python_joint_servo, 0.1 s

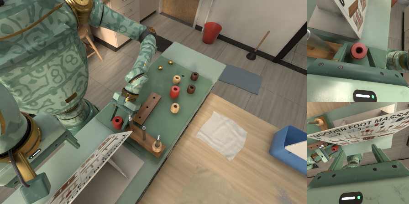R joints 134 35 -109 93 -97 113 -163, 476 -181 1191, 0 0 -100, 0 -100 0, 80. L joints 59 42 -70 115 98 -66 171, 404 33 932, 0 -68 -74, -100 -1 1, 59. Torso joints 339. Base. Camera 678 -137 1552, -29 47 -84, 82 58 4
right.servo_j([2.335, 0.611, -1.901, 1.628, -1.697, 1.969, -2.849])
right.gripper.move(0.080)
left.servo_j([1.026, 0.729, -1.218, 2.011, 1.718, -1.157, 2.992])
left.gripper.move(0.059)
torso.move(0.339)
base.move(0.000, 0.000, 0.000)

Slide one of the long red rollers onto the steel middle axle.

left.servo_j([1.027, 0.731, -1.217, 2.014, 1.720, -1.158, 2.992])
left.gripper.move(0.019)
